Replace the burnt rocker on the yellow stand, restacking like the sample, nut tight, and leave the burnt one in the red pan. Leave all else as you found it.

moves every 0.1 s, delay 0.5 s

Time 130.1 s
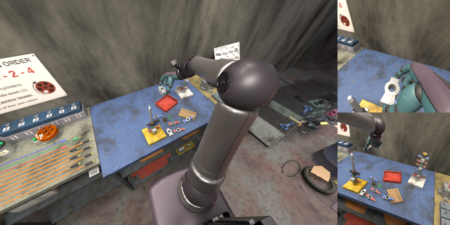C548 R497606395456586475451500587039t514511624i515584625m506545563r490542556l478541551e542534304 E481548

R510567514
R508569512
R507570511
R507570511
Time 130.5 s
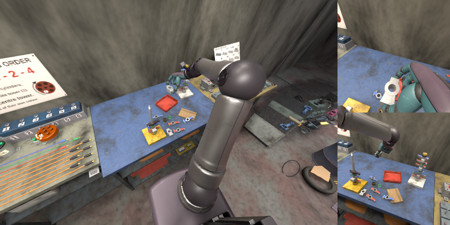C548 R507618406456586475451500587039t514511624i515584625m506545563r490542556l478541551e548542316 E481548

R507570511
R507569510
R506567508
R504564505
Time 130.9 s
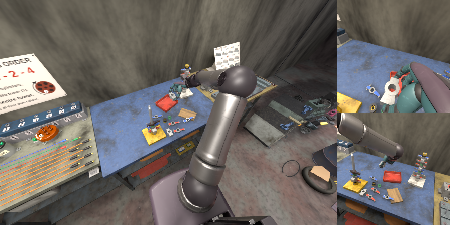C548 R510639411456586475451500587039t514511624i515584625m506545563r490542556l478541551e554553327 E481548

R502561503
R501553501
R500542500
R500529499
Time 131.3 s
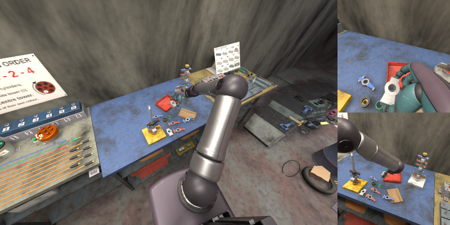C548 R513662415456586475451500587039t514511624i515584625m506545563r490542556l478541551e559567337 E481548

R500517498
R500509499t501513499i501487499
R500504499t499500500i500499500
Rt500498500i500502500
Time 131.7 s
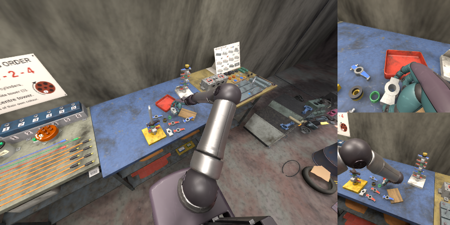C548 R513682416456586475451500587039t514511624i515584625m506545563r490542556l478541551e562580343 E481548

Rt500496500i500504500
Rt501494500i500505500m500499503r500499502l500499501
Ri500504500m500499507l500499504
Rt501497500i500501500m500498507r500499506l500499503
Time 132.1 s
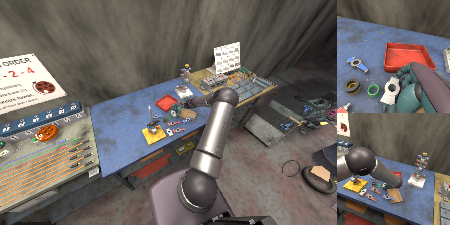C548 R513688416456586475451500587040t514510624i515585625m506545563r490542556l478541551e563583344 E481548

Rm500500506r500499504l501499505
Rm500500505l501499504
R500494499r500500502l501499504
R500486498r500500502
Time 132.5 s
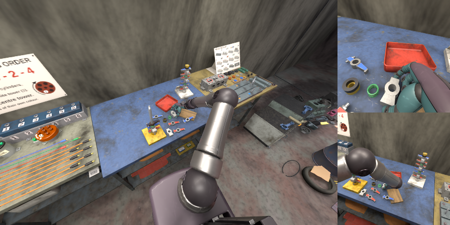C548 R513688417456586475451500587047t514505624i515590625m506544565r490541557l478541552e563583344 E481548

R499473497500499500500t500501500r500500502
R496462495500498500500t500506500i500493500r500500503
R489454486500495500500t500512500i500487500r500500502
R480452475500492500500t500511500i500487500
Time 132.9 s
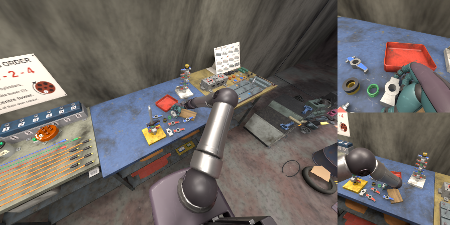C548 R513688416456586475451500587049t515503624i515590625m506543573r490540562l478539558e563583344 E481548

R472453464500488500500t500509500i500495500
R467455458500486500500t500502500i500497500
R464456455500485500500t500502500
R463457454500485500500t500500499i500497500
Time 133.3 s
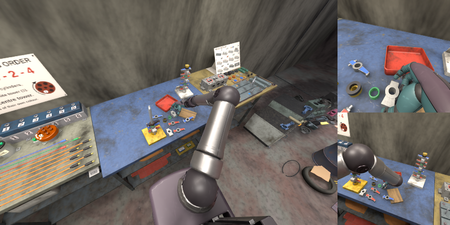C548 R513682416456586475450500587046t515505624i515588625m506543574r490540565l479539559e562579343 E481548

R463461453500486500500t500509499i501490499m500500499r500500499l500500499e480465477
R462466453499487500500t500504500i500496500m500501500r500501500l501500500e481468477
R461476453499491500500t500499500i500503500m500500501r500500501l500500501e482473479
R461484453499494500500r500500501l500500501
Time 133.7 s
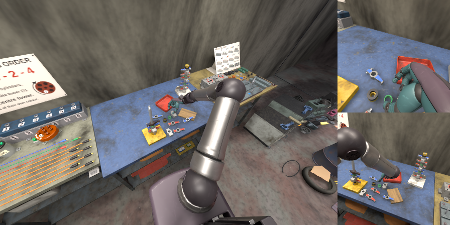C548 R504665405460587470440500580029t515516625i515576625m506543574r490540566l479539559e558562334 E481548

R461492453500497500500t500497500
R462496455500498500500
R468499462
R476500471
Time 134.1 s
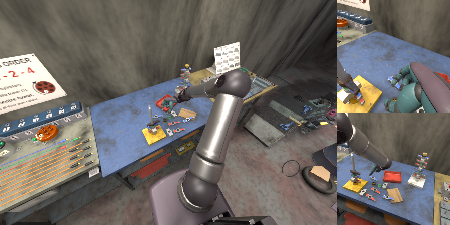C548 R493653390465587464428500570021t515522624i515571625m506544573r490540565l479539559e552552327 E481548

R487500483
R494500491
hold
hold
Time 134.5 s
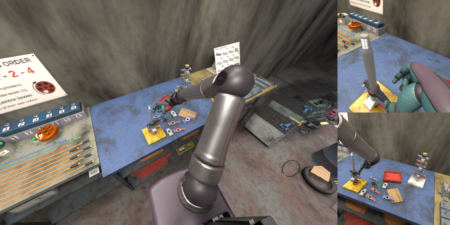C548 R480650376467587463426500567027t515518624i515576625m506543574r490540566l478539560e548546322 E481548

hold
R500502499
R500505500
R500511500500499500500
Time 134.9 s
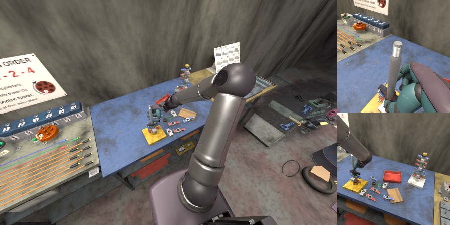C548 R475651370467587462425500566027t515518624i515576625m506543574r490540566l478539560e548545321 E481548

R501516500t500505500i500496500
R501517499
R501513499500499500500t500505500i500496500
R500508499t500504500i500496500
Ri500496500
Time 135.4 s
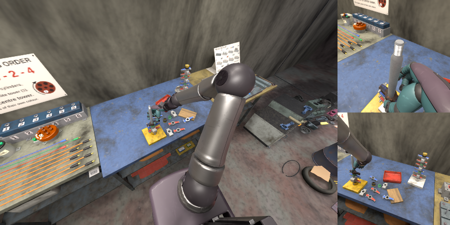C548 R475652370467586462425500566027t515518624i515576625m506543574r490540566l478539560e548546322 E481548

Rt500503500i500496500
Rt500503500i500496500
Rt500503500i500496500
Rt500499500i500499500
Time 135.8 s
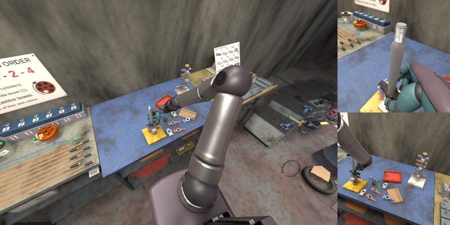C548 R475656370467586462424500566020t515523624i515572625m506543574r490540566l478539560e549549324 E481548

R501496499t501508498i501491498m500500498r500500499l501500499
R501491499t501517495i502483495m500500497r500500497l501500497
R501479499t502522493i503479493m500500497
R500466499m500500497r500500497l501500497
R500454499t502522493i503479492m500500497r500500497l501500497
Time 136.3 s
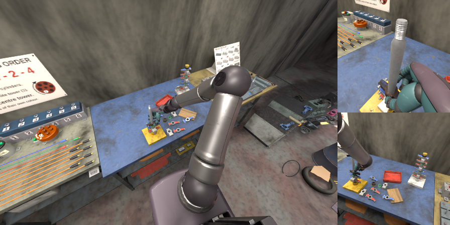C548 R475657370467586462424500565015t515526624i515567626m506543574r490540566l478539560e549549325 E481548

R500447499m500500497r500500497
R501443499m500500497r500500497l500500498
R501442499i503479493m500500497r500501497l500500498
R501441499
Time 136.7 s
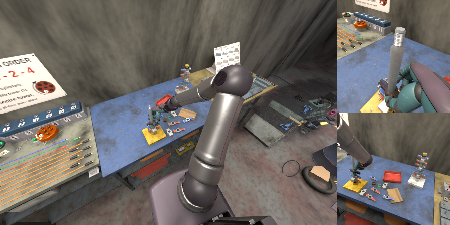C548 R475654370467586462424500565012t515528624i516566625m506543571r490540563l479539557e549548324 E481548

R500441499m500500497r500501498l500501498
R500442499
R501442499
R502448505m500501499r499501499l500501499
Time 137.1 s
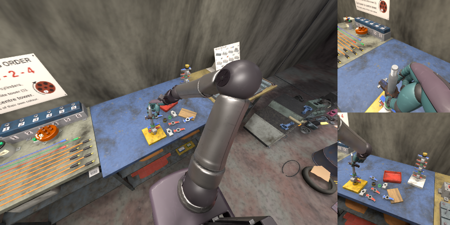C548 R475637370467587462424500565012t515527624i515565625m506543567r490540560l479539554e545540314 E481548

R505457517500501500500
R509471533500503501500
R514485549500505501500m500501499r500501499l500501499
R517496561500506501500
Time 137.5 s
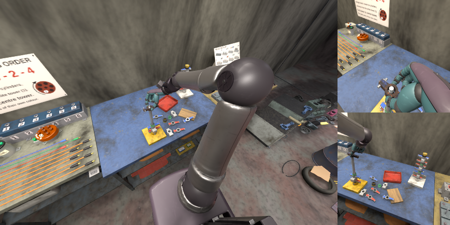C548 R475616371467587462424500565012t515528624i515565625m506543564r490541557l479540552e540532300 E481548

R518502567500506500500
R518507567500506500500
R517512564500507500500
R516519559501507500500
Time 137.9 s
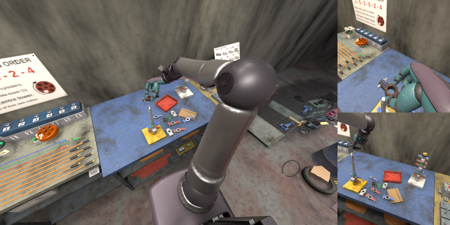C548 R477605379466587463426500567013t515528624i515565625m506545563r490542556l478541551e540533302 E481548

R515527555501507500500
R514537549501507500500
R513546545500507500500
R511553540500507500500
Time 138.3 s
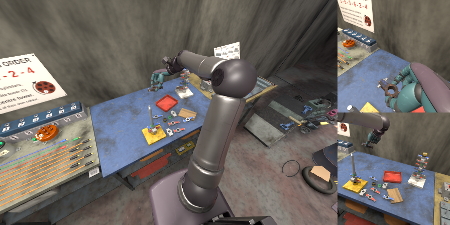C548 R482606398464586464430500571013t515528624i515565625m506545563r490542556l478542551e542539313 E481548

R511557538500507500500
R510560536501507500500
R510561536501507500500
R510561535501507500500
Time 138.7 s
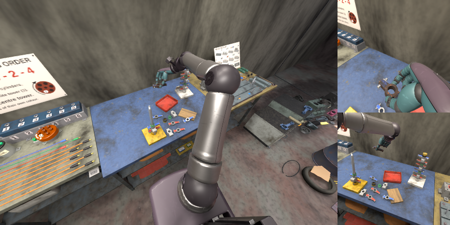C548 R487617418461586468436500577013t515528624i515565625m506545563r490542556l478542551e543552331 E481548

R510561536501507500500
R509561533501506500500
R508560530501505500500
R507559524500504500500t501522493r500501500
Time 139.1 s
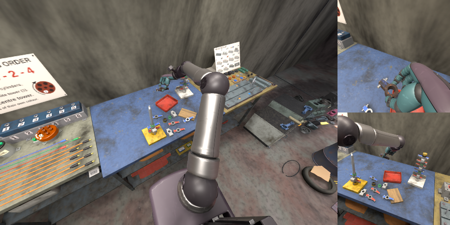C548 R490636430459586471442500582013t515528624i515565625m506545563r490542556l478542551e544566341 E481548

R505557516500503500500
R503550508
R501540503
R501526500501501499500
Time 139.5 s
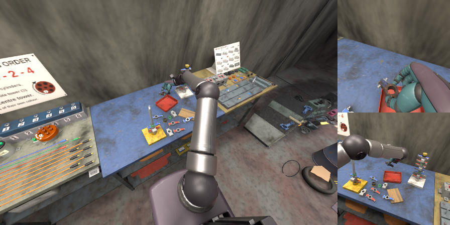C548 R493656442457586474448500585013t515528624i515565625m506545563r490542556l478542551e543583350 E481548

hold
hold
hold
R500499499
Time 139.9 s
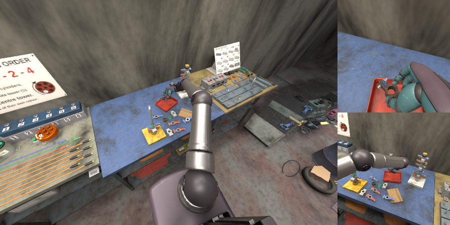C548 R495673446456586474450500586013t514528624i515565625m506545563r490543556l478542551e542597355 E481548

hold
hold
R500502499
R500505499
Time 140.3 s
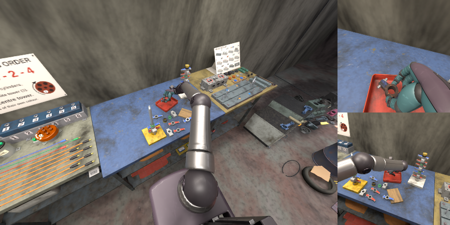C548 R495677446457587475450500587013t514528624i515565625m506545563r490543556l478542551e541599355 E481548

R500511499
R500516499
R499520498
R499522498
R500519498
R500516499
R500511499
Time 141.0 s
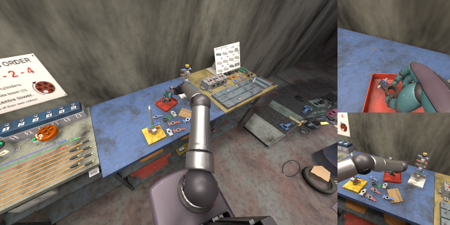C548 R495678446457587475450500587013t514528624i515565625m506545563r490543556l478542551e541601355 E481548

R500506499t502516496i503484495
R500503499t501506499i501494499
R500501499t500499500i500501500
Rt500497500i500503500
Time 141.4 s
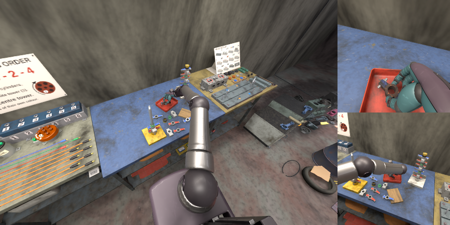C548 R495686446457587475450500587013t514528624i515565625m506545563r490543556l478542551e541607356 E481548

Rt500495500i500505500
Rt500494500i500506500m500499505r500498503l500499504
Rt501496500m500498507r500497504l500499503
Ri500502500m500498507r500498506l501498505
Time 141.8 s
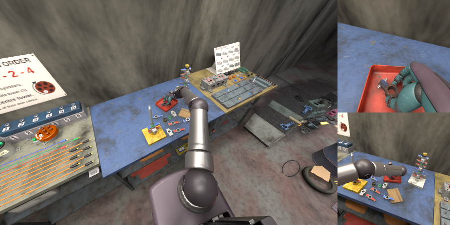C548 R495688446457587475450500587014t515527624i515566625m506545563r490543556l478542551e541608356 E481548

Rm500500506l501499502
R500496498m500500505l500500502
R500491498r500500502l500500502
R500479498r500500502
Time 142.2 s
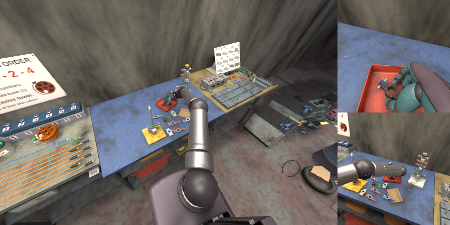C548 R495689446457587475450500587022t514521624i515572625m506544565r490542558l478541553e540609356 E481548

R500465499r500500502
R502455498r500500502l500500502
R504450495r500500502
R511456487501498500500t500498500i500502500l501500501
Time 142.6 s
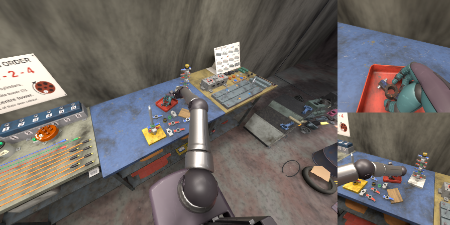C548 R495688446457587475450500587023t515520624i515573625m506543573r490540563l478540556e541608356 E481548

R521467477502496499500l501500501
R532481466503494498500
R541492457505492497500
R546498451505491496500
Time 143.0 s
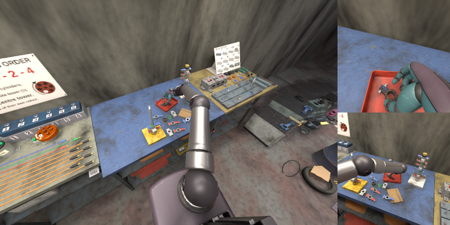C548 R495678446457587475450500587023t515520624i515573625m506543574r490540565l478539558e542598355 E481548

R548501449505491496500
R549502448505491496500
R549503448505491496500e534475471
R549503448505490496500
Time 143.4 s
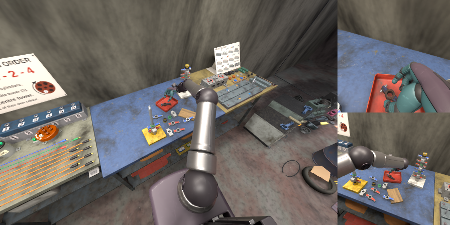C548 R502668439459588476447499585026t515518624i515575625m506543574r490540566l479539560e551585349 E481548

R549503449505490496500
R546505452505491496500
R541509457504492496500
R531517466503494497500
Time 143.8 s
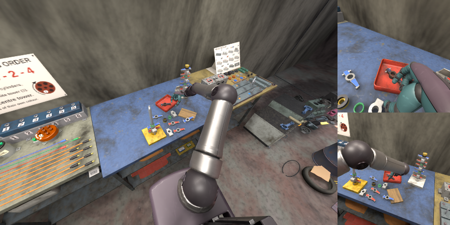C548 R517668423465591478439496579026t515518624i515575625m506543574r490540566l479539560e564575340 E481548

R521525477502496498500
R511529486
R505526493
R501519496500499500500
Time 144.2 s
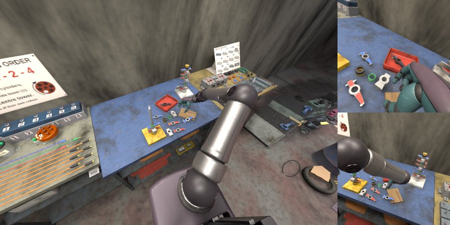C548 R533670408472594480431494572026t515518624i515575625m506543574r490540566l479539560e573569330 E481548

hold
hold
hold
hold
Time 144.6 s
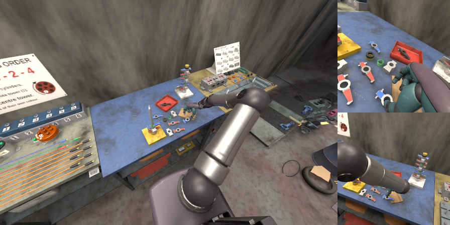C548 R540678401474595481428494569026t515518624i515575625m506543574r490540566l479539560e578573329 E481548

R500501500
R501502500501501499500
R502505501
R502508501501501499500
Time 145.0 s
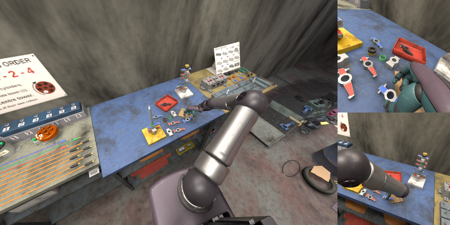C548 R540682400474595481427494568026t515518624i515575625m506543574r490540566l479539560e579575330 E481548

R502512501501501499500
R501514501t500505500i500495500
R501513500
R500509499i500495500
Rt500503500i500495500
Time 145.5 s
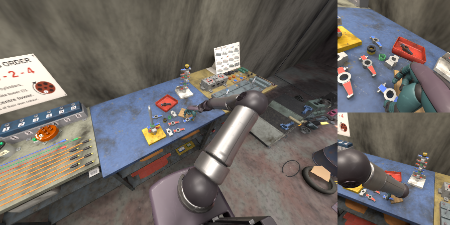C548 R541683401475595482428494569026t515518624i515575625m506543574r490540566l479539560e579575330 E481548

R499502499t500503500i500495500
Ri500495500
Rt500503500i500495500
Ri500496499
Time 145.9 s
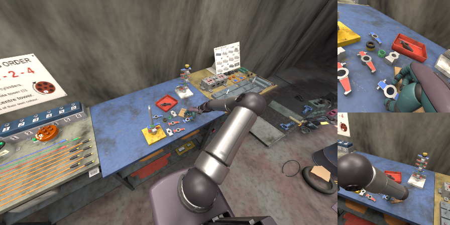C548 R541687401476595482428494569019t515523624i515571625m506543574r490540566l479539560e580579331 E481548

Rt501511497i502488496m500500498r500500498l500500498
R500496499t501520494i503481493m500500497r500500497
R500491499t501522493i503480493m500500497r500500497l501500497
R500480499t502523493i503479493m500500497r500500497
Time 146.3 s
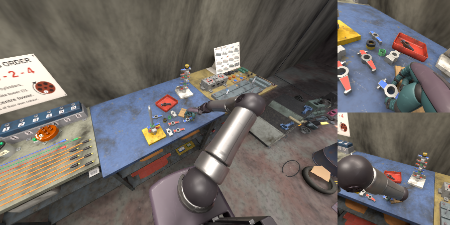C548 R541688401476595483428494569015t515525624i515566626m507543574r490540566l479539560e580579331 E481548

R499468498m500500497r500500497l501500498
R497455497t502522494m500500497r500500497l500500498
R493445496499500500500m500500497r500500497l500500498
R489439494498499501500
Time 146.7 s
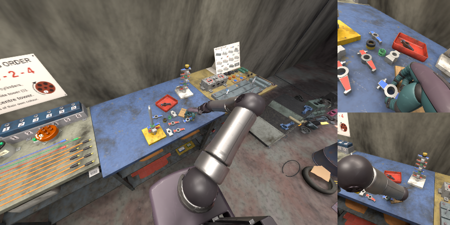C548 R541687401476595483428494569013t515526624i515564625m507543571r490540564l479540557e580579331 E481548

R484435492497499502500m500500497r500501497l500501498
R481433491496499502500
R479432490496499502500
R478431490496499502500m500501498r499501498l500501498
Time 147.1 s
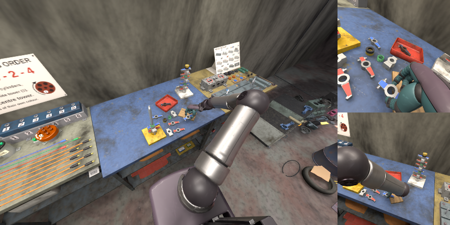C548 R541678401476595483428494569013t515527624i515564625m507543568r490540561l479540555e579573329 E481548

R478431490496498502500
R478431490496498502500
R479432490497498502500m500501499r500502499
R478434489497499502500
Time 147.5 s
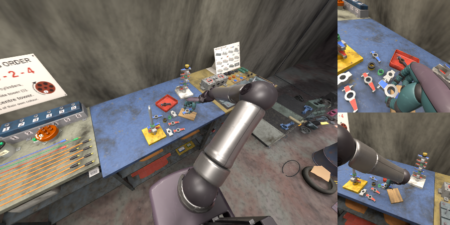C548 R535654398474594479428496569013t515527624i515564625m507543565r490541558l479541553e571557321 E481548

R476439488497499502500
R471447486496499502500
R466457484496499502500
R460469481496499502500
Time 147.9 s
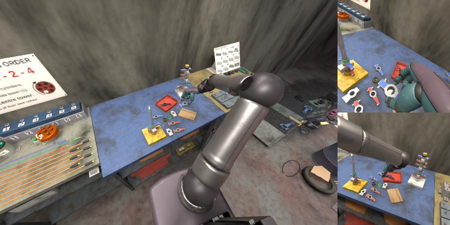C548 R529635396473593475427497568013t515527624i515564625m507544563r490542556l478541551e565549315 E481548

R454480477497499502500
R450490475497499502500
R446496473497498502500
R445500472497498502500
